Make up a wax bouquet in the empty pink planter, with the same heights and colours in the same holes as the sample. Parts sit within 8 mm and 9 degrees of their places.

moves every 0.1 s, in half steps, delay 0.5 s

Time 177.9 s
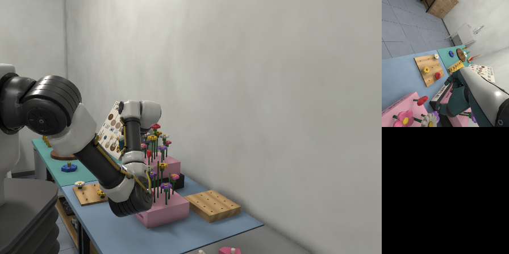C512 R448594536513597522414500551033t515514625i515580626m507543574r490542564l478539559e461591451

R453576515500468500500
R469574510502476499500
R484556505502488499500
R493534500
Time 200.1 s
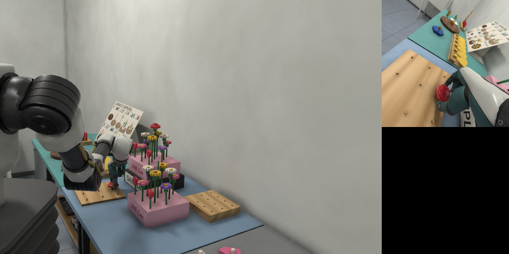C512 R424634569500600500458500591025t515518625i515573625m507544574r490540566l479539559e426584469

R508444490
R519430481m500500497r500501498l500501498
R535420469500498500500
R548418456
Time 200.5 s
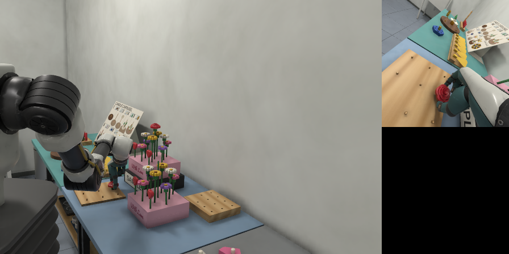C512 R424634569500600500458500591025t515518624i515572625m507544570r490540562l479539556e426584469

R558424450498498501500m500500499r500501499l500501499
R563430447498496501500
R564434444
R567436442
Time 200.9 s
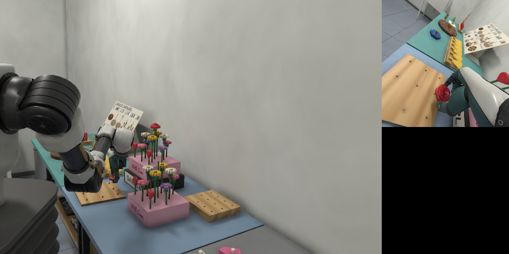C512 R426624567500600501458499591025t515518624i515572625m507544567r490540559l479540554e427586468

R569436441498498501500
R567438442498496501500
R567438442
R569440441500498500500
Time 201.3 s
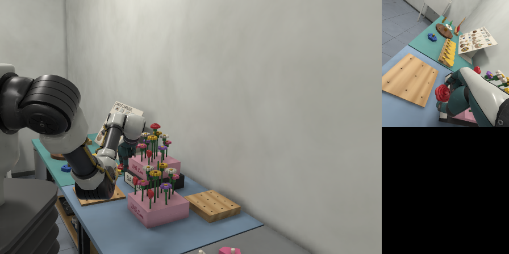C512 R440607556500600501456499590025t515518624i515572625m507544565r490542558l478541553e442589463

R569442441500498500500
R566448443
R557462451498498501500
R544480461
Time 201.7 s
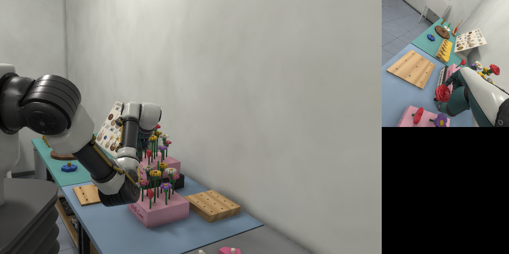C512 R454595545500600501455499589025t515518624i515572625m507544565r490542558l478541553e457588458

R526500477
R510512489
R501510497
hold
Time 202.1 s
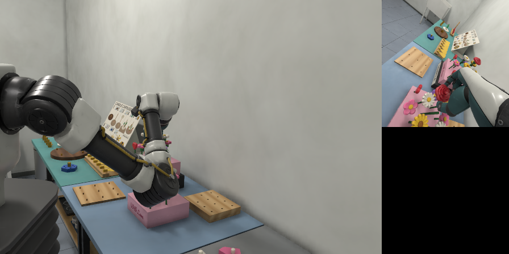C512 R470583532500600501454500589025t515518624i515572625m507544565r490542558l478541553e490574441

hold
hold
R498498501
R498500504
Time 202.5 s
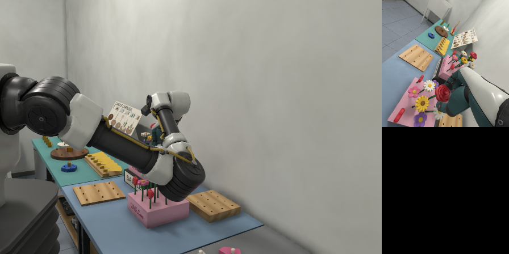C512 R476583527500600500453500588025t515518624i515572625m507544565r490542558l478541553e496568435

R496504505
R497508502
R497508499
R499508498
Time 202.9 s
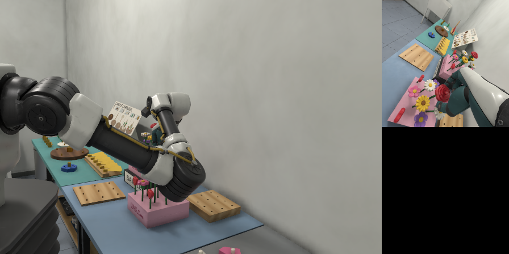C512 R476584527500600500453500588025t515518624i515572625m507544565r490542558l478541553e497568434

R497508499
R497508502t502508500r499501499
R497506502
R498504501
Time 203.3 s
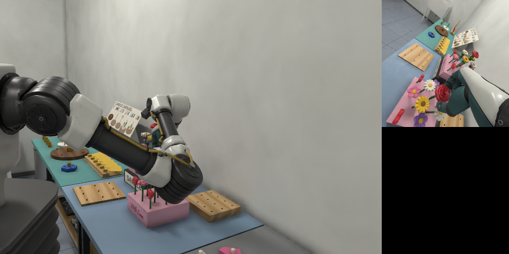C512 R475586528500600500453500588025t515518624i515572625m507544565r490542558l478541553e495570435

hold
hold
hold
Rt500504499i500496499
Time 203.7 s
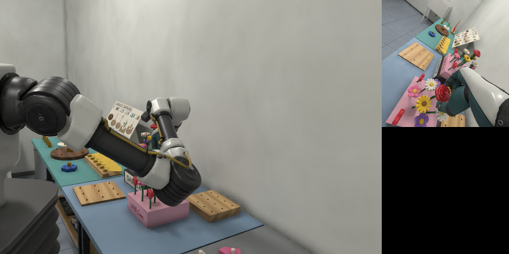C512 R475588528499600500453500588025t516518625i515572625m507544565r490542558l478541553e494572435

Rt499500500i500499500
Rt500498500i500502500
Rt500496500i500504500
Rt500492500i500509500m500500502r500500502l500500502
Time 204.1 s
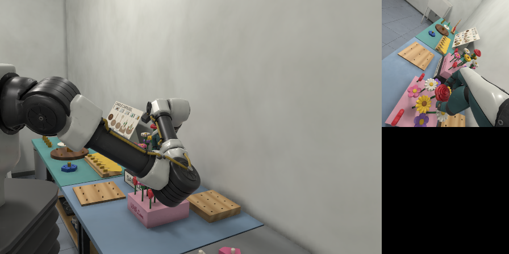C512 R476589529499600500453500588025t516519625i515572625m507544565r490542557l478541552e494572435

Rt500494500m500499506l500498503
Rt499497500m500500506r501497504l500499502
Ri500501500m500500506r501497504l501498503
R497490499t499501499r500498504l501499503
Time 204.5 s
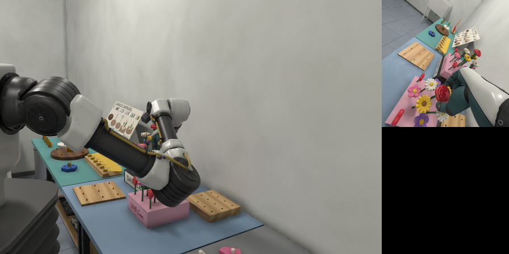C512 R476589529500600500453500588027t516517625i515574625m507544565r490542557l478541552e494572435

R497476499m500500503l501499503
R496462498t500491500i500510500r500500502
R496452498500504500500t500490500l500500502
R489446493500512500500r500501501
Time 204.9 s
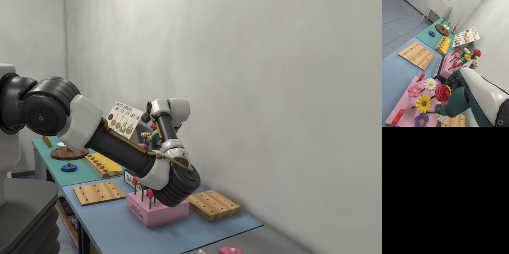C512 R476589529500600500453500588037t515511625i515582625m507544571r490540561l478540555e494572435

R477440489500520500500r500501501
R465444482499526498500r500501501
R456450478500528500500
R457464480500524500500
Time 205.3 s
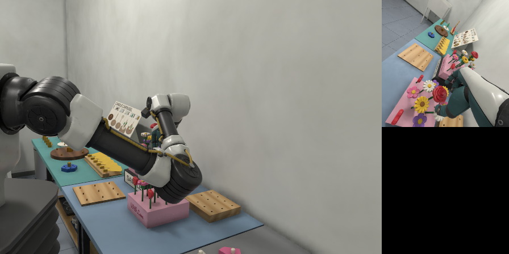C512 R475584528500600500454500589043t515507625i515587626m507544574r490539564l479539558e495570436

R466482483500514500500
R478492490500506500500
R490496495
hold
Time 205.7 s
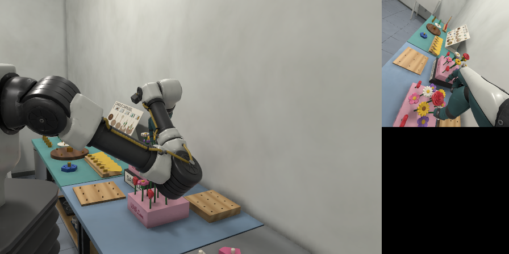C512 R470572526500600500468500595051t515502624i515592625m507544574r490540566l478539560e495569439

hold
hold
hold
hold
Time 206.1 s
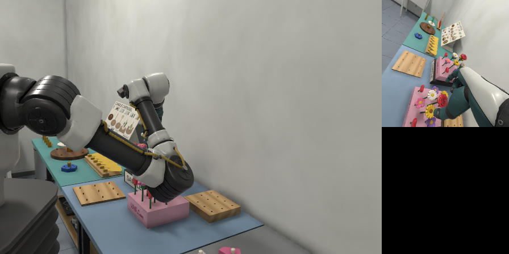C512 R464569523500600500477500597051t515502624i515592625m507544574r490540566l479539560e490573442

R494498501
hold
hold
R497498499
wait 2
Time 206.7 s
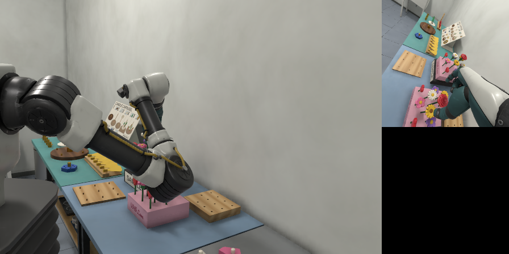C512 R464569523500600500477500597051t515502624i515592625m507544574r490540566l479539560e490573442

hold
hold
hold
hold
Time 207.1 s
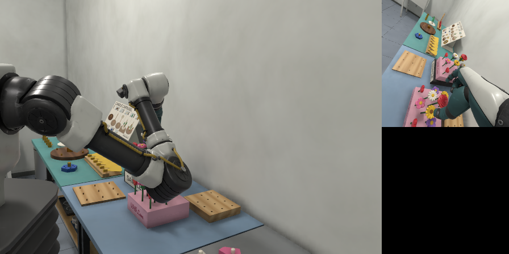C512 R464569523500600500477500597051t515502624i515592625m507544574r490540566l479539560e489574443

hold
hold
hold
hold
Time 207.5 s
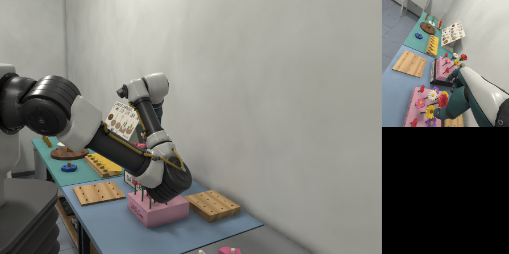C512 R464569523500600500477500597051t515502624i515592625m507544574r490540566l479539560e489574443

done
